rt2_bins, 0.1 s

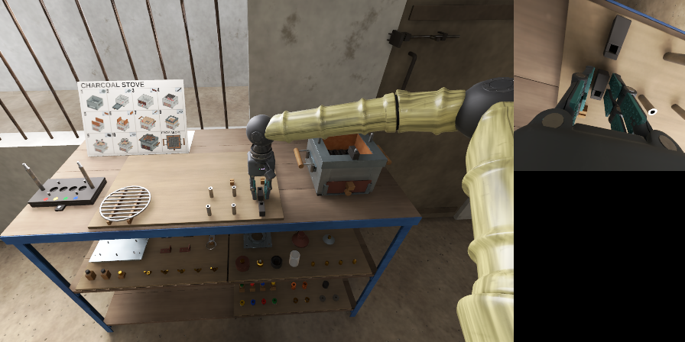R 727 -116 38, 0 1 -100, 8 100 1, 29. Base. Head -9 39. Camera 135 -14 618, 76 -12 -64, -15 -99 0

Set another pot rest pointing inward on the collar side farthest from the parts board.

0 128 128 128 128 128 128 255 128 128 128 128 128
